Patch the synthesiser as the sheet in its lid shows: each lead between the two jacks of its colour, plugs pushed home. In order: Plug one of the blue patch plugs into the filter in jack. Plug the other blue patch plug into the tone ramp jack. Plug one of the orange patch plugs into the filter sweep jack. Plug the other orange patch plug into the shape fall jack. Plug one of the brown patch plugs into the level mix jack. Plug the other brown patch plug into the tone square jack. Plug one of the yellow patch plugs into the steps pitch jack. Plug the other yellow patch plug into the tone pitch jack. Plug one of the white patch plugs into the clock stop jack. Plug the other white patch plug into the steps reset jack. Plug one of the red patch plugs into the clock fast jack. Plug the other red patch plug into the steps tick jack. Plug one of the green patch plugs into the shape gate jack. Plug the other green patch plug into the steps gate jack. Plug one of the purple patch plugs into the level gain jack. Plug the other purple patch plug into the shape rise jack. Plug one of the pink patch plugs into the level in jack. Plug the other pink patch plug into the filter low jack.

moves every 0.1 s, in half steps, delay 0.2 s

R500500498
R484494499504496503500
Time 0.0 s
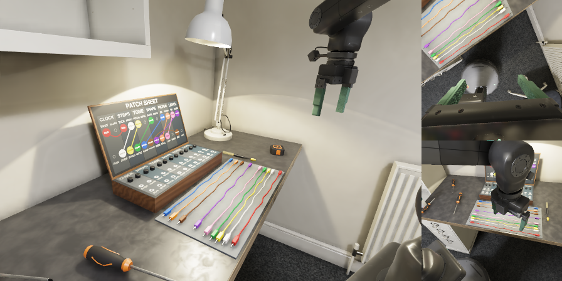C519 R584529406500600500585500553110e585430323

R461486501509488508500
R432474503513478515500
R407464506517470520500
R389458507522464523500
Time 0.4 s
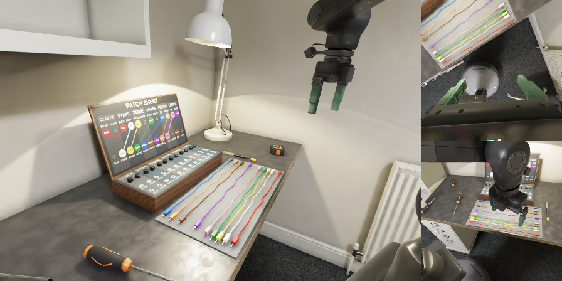C519 R579527406496600504581501558110e585430321

R380456507524462525500
R383456506523462527500
R387458505522462525500
R405462504518468522500
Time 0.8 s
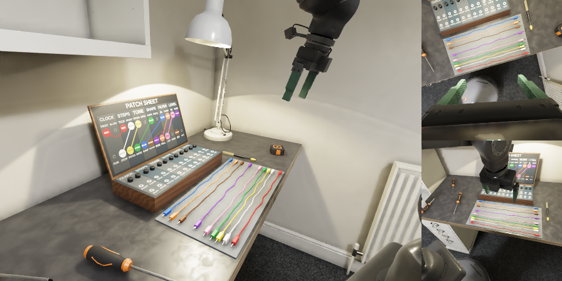C519 R556518408477596516563502578110e585429314

R428470504513478517500
R459482502508486510500
R484492501
hold
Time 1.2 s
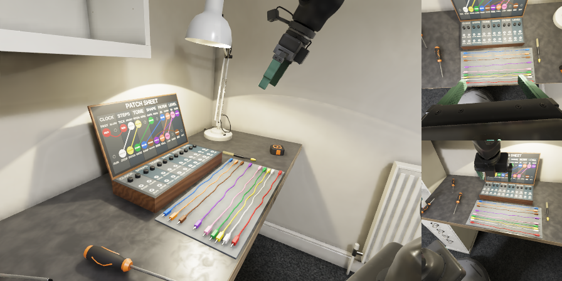C519 R538511409461590520546500589110e585429312

R500500498
hold
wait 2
R500504500
R500512500e500512500
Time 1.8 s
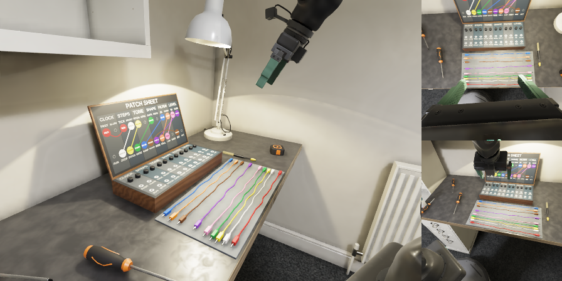C519 R537511409460589520544499590110e585429312

R500520498e500524498
R500528498e500532498
R500534500e500536498
R500542500e500542500
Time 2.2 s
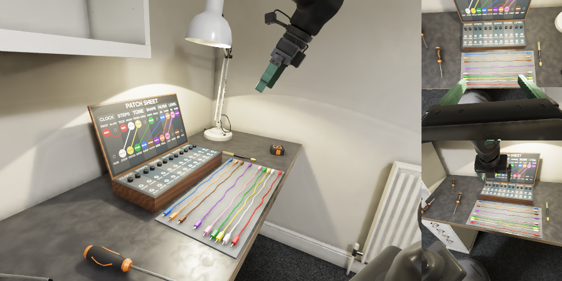C519 R537514409460589520544499590110e585431312

R500548498e500544500
R500552498e500544502
R500550500e500544502
R500546500e500544502
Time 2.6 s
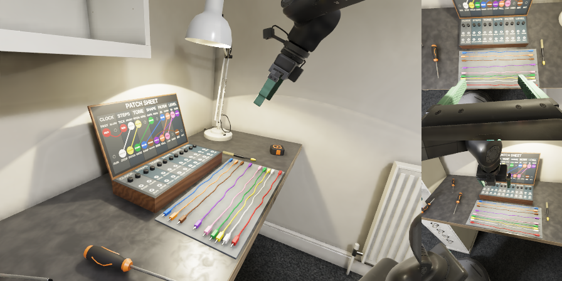C519 R537524409460589520544499590110e585440312

R500544498e500542500
R500540498e500542498
R500540500e500542498
R500542500e500542500
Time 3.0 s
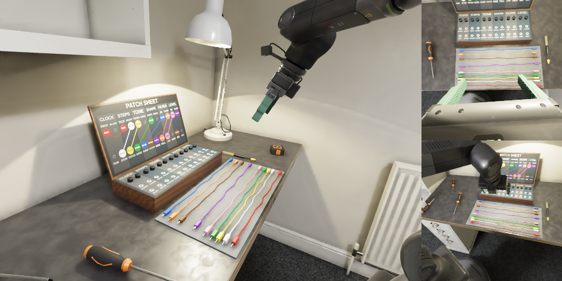C519 R537534409460589520544500590110e584449313

R500540500e500542500
R500542498e500542500
R500540498e500542498
R500540498e500542498
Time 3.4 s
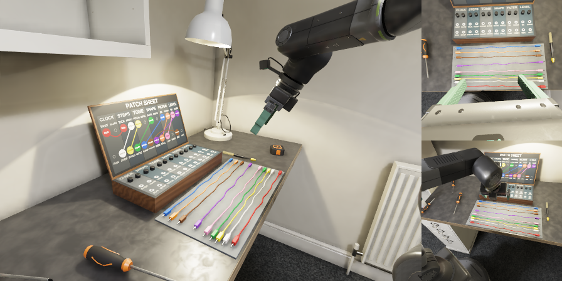C519 R537543409460589520544499590110e584458313

R500542500e500542500
R500542500e500542500
R500540500e500542498
R500540498e500542498
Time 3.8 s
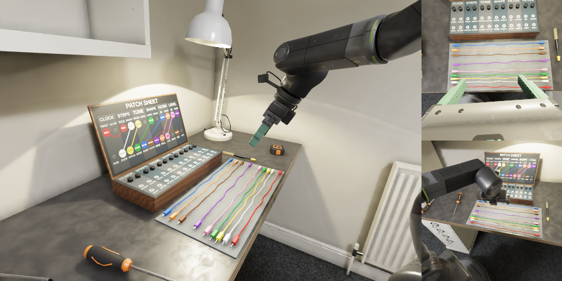C519 R537552409460589520544499590110e584467313

R500540498e500542498
R500542500e500542500
R500542500e500542500
R500540500e500542498
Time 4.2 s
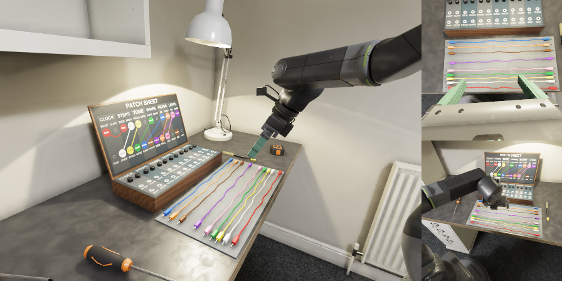C519 R537561409460589520544499590110e584476313

R500542498e500542498
R500542498e500542498
R500542500e500542500
R500540500e500542500
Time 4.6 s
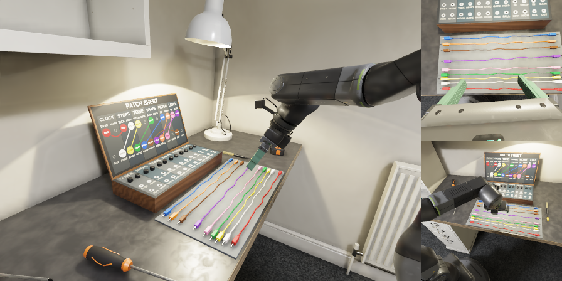C519 R537570409460589520544499590110e584485313

R500540500e500542498
R500540498e500542498
R500542498e500542500
R500540498e500542498
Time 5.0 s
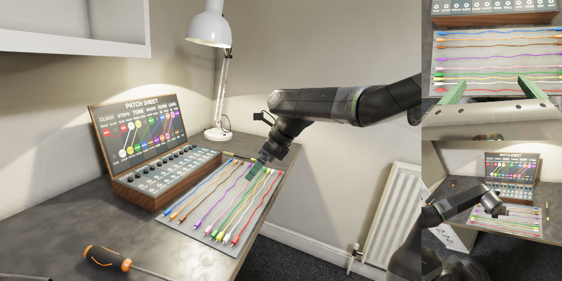C519 R537579409460589520544499590110e584494313

R500534500e503542496
R500524500e503536496
R500514500e500524498
R500506498
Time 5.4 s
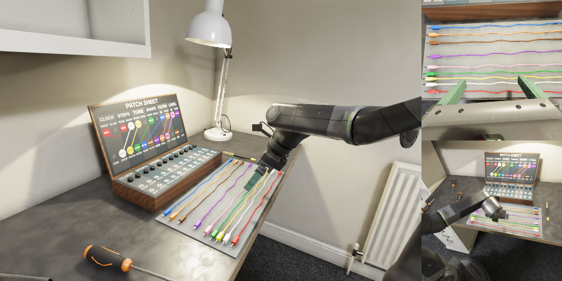C519 R537587409460589520544499590110e585503312

hold
hold
R500502500
hold
R500500500500500500460
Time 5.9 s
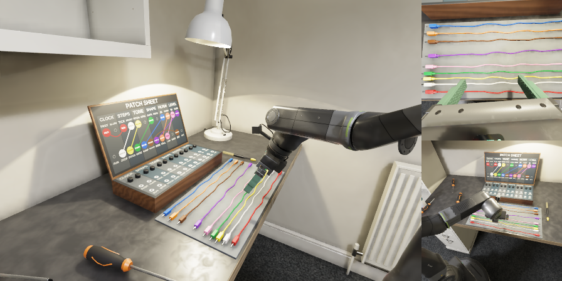C519 R537588409460589520544499590110e585506312

R498500512503494494460
R494500531505484485460
R490500553507472473460
R488500573511462463460
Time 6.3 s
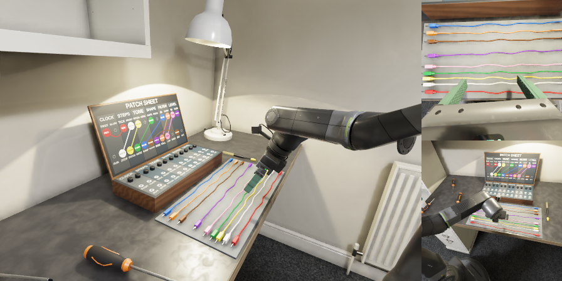C519 R536588410461590520543498590096e584506313

R486498583512456460460
R485498587512456458460
R485496589515456456462
R485496589515454456500
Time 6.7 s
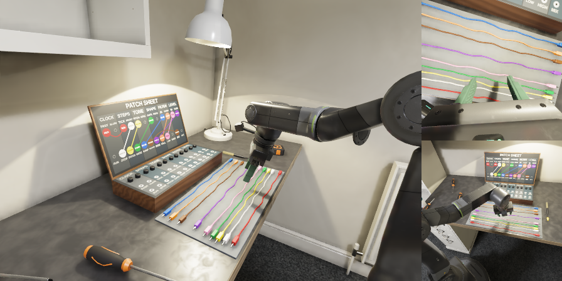C519 R534588424479596519516484597054e575509328

R485494589515454456500
R485494589514456458500
R483492590514456458500
R483492590515454456500
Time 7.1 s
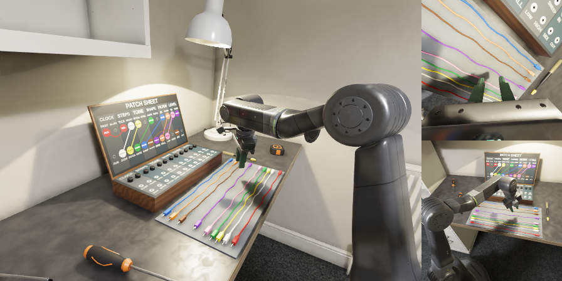C519 R530587443503597525476476594027e563516344

R483494590515454456500
R483496588514456458500
R486516581514456458500
R487542567514456460500
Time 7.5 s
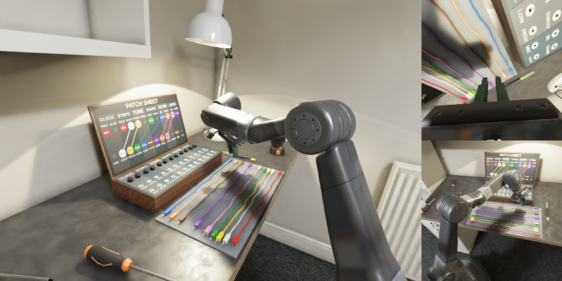C519 R526586463522589539440481578016e552526357

R491558545512464468500
R496560522508476477500
R499540506504488489500
R500518500
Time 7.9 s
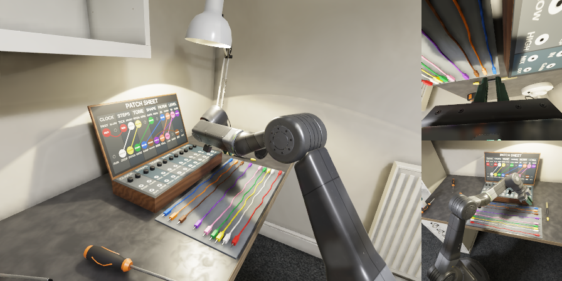C519 R523593477532577554416496555016e546534365

R502502498502498500500
hold
hold
R500498498
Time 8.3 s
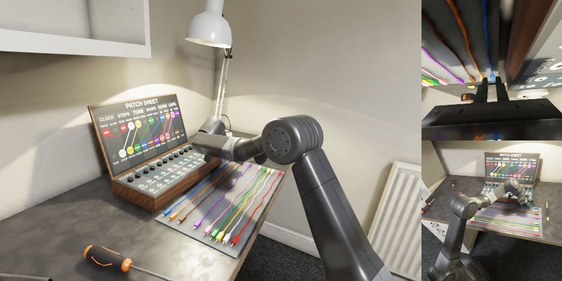C519 R523599478533574558413500550016e545535365

hold
hold
R500496498
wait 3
R510502512500502500504
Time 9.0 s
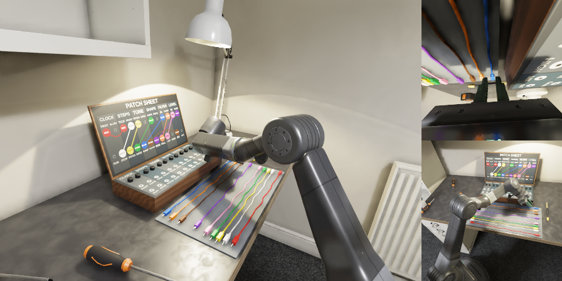C519 R523598478533574558413500550016e545535365

R517506528
R522512535
R520516532
R517522528
R512522521
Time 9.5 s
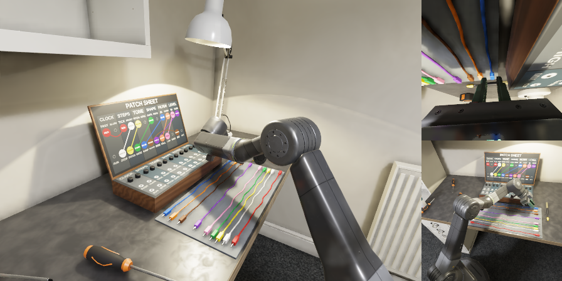C519 R526600483534574558414500550020e546538369

R508514510
hold
R500498498
R500498498500500500480
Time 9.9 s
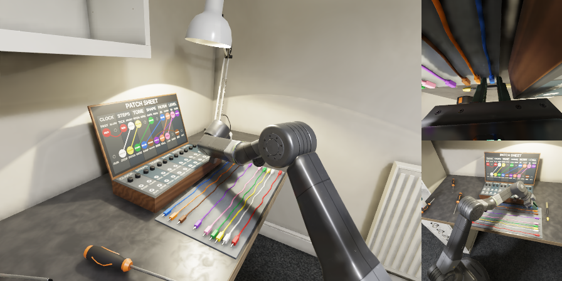C519 R529604488534574558414500550020e546541373

hold
hold
hold
hold
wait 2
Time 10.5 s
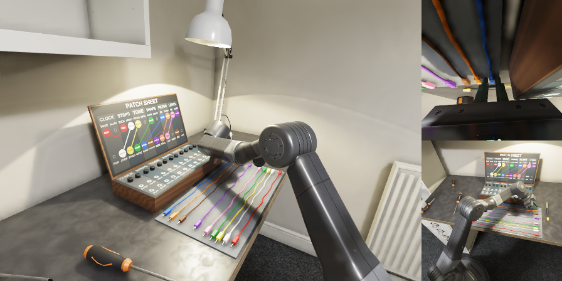C519 R529604488534574558414500550010e546541372

hold
R501476496498508510500
R499452494494516521500
R496434489492524533500
R491434484488530542500
R487444475487534546500
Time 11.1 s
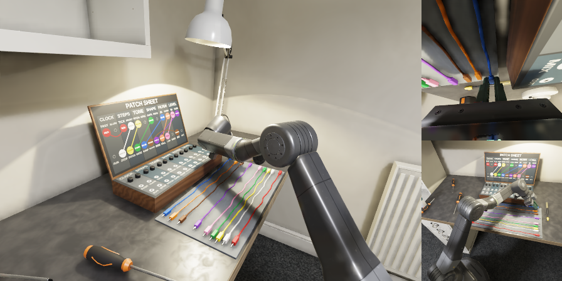C519 R529600487531578555417495555010e546540372

R482462468487534548500
R477478461489534549500
R476488457487536548500
R476494455487536548500
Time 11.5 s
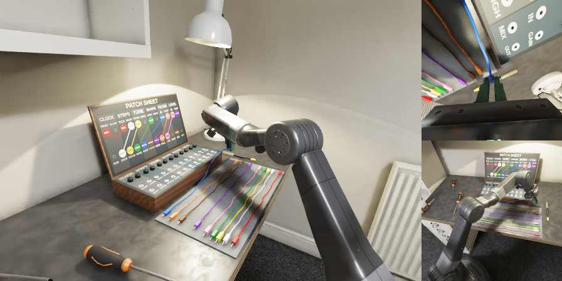C519 R526589483515590541437476574010e549538372

R476496457487534548500
R474494456487534548500
R472494458487534548500
R473492458489534549500
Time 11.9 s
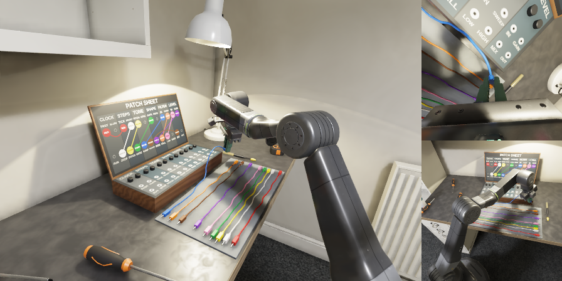C519 R520587474491594532469467589010e555532367

R475490459489534549500
R475488459487534548500
R473490460487534548500
R475490461487536548500
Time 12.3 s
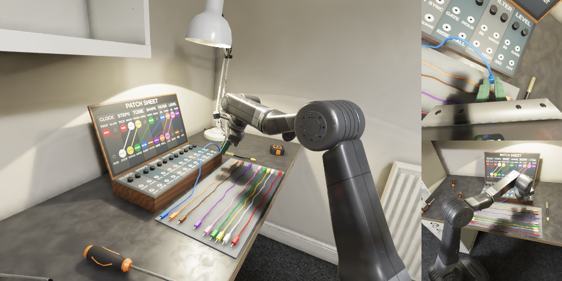C519 R515586465466589529505471595010e561524359

R472488464487534546500
R453490479490532543500
R431496499490526539500
R412502526493516523500
